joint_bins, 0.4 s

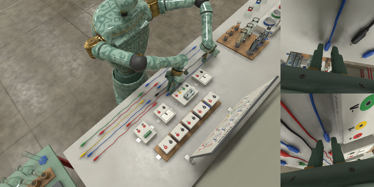R joints 113 -11 -122 73 -122 115 -44, 522 -35 812, 11 -57 -81, 99 -3 15, 18. L joints 118 47 -130 97 -141 105 -72, 535 416 806, 1 58 -81, -100 3 1, 18. Torso joints 207. Base. Camera 935 -526 1854, -44 28 -85, 68 73 -11

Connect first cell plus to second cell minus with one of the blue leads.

122 128 125 116 135 128 111 42 124 129 128 125 127 124 129 43 128 128 128 128
